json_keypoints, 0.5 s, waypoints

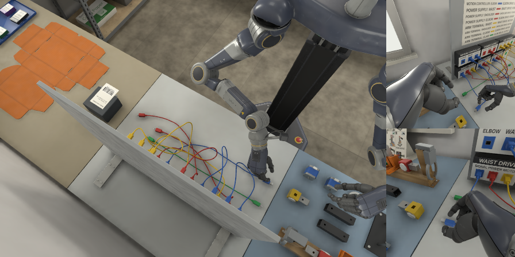R 410 58 59, -4 60 -80, 100 7 0, 12, tips 15 27 125, 15 66 125, 7 43 74, -10 40 66, -21 39 60. L 422 222 273, -2 -62 -79, -95 25 -17, 12, tips 15 -27 125, 15 -66 125, 6 -43 74, -10 -40 66, -22 -39 59. Base. Camera 736 -63 1056, -31 -23 -92, -54 84 -3
{"right": {"points": [415.7, -14.1, 154.9, 394.2, 56.5, 58.9, 426.4, 58.8, 58.8], "thumb": [14.9, 27.3, 124.6], "index": [15.3, 66.0, 125.5], "middle": [6.6, 43.3, 73.7], "ring": [-9.7, 40.4, 66.2], "little": [-21.4, 39.2, 59.9]}, "left": {"points": [424.3, 295.9, 367.2, 406.3, 226.0, 270.0, 437.0, 217.8, 275.6], "thumb": [15.0, -27.4, 124.6], "index": [15.2, -65.9, 125.3], "middle": [6.5, -43.4, 73.9], "ring": [-9.6, -40.1, 65.8], "little": [-21.5, -39.3, 59.5]}, "base": [0.0, 0.0, 0.000]}

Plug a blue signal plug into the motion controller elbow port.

{"right": {"points": [431.5, -20.3, 110.5, 410.7, 50.6, 14.5, 442.8, 52.9, 14.7], "thumb": [15.5, 27.0, 124.2], "index": [15.1, 65.7, 125.5], "middle": [6.6, 43.4, 73.9], "ring": [-9.7, 40.4, 66.3], "little": [-21.3, 38.6, 59.8]}, "left": {"points": [424.5, 295.9, 367.2, 406.5, 226.0, 270.1, 437.1, 217.8, 275.6], "thumb": [14.9, -27.5, 124.6], "index": [15.0, -65.7, 125.3], "middle": [6.4, -43.5, 74.0], "ring": [-9.6, -40.2, 65.7], "little": [-21.2, -38.8, 59.1]}, "base": [0.1, 0.0, 0.001]}
